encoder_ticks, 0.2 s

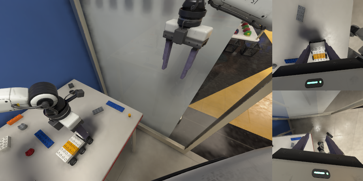R joints 105 51 -84 99 -77 106 -69, 450 -260 308, 0 0 -100, -87 -50 0, 76. L joints 99 42 -117 114 -92 68 -154, 401 180 81, 0 0 -100, -71 -71 0, 63. Torso joints 399. Base. Head -15 47. Camera 147 -21 568, 66 -18 -73, -26 -97 0
3241,2629,1098,3180,1167,3254,1261,76,3172,2527,717,3342,998,2823,292,63,399,0,0,2048,1877,2583

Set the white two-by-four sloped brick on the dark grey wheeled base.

3241,2629,1098,3180,1167,3254,1261,76,3169,2528,714,3343,993,2820,292,53,399,0,0,2048,1879,2583
